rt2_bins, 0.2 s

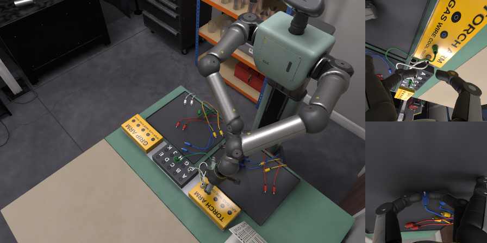R 471 133 4, -15 22 -96, -94 -32 7, 7, tips 0 -16 126, 23 99 132, 0 9 128, -23 98 133. L 698 125 140, 4 -27 -96, 92 39 -7, 36, tips 0 27 129, 23 -102 129, 0 -26 130, -23 -101 130. Base. Camera 1116 421 1271, -39 -44 -81, -73 68 -1

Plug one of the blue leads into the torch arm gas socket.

0 128 128 128 128 128 128 255 128 129 127 128 126 130 128 127 127 128 125 130 128 128 128 128 128 128 183 128 128 128 128 128 128 128 128 128 128 128 128 128 128 128
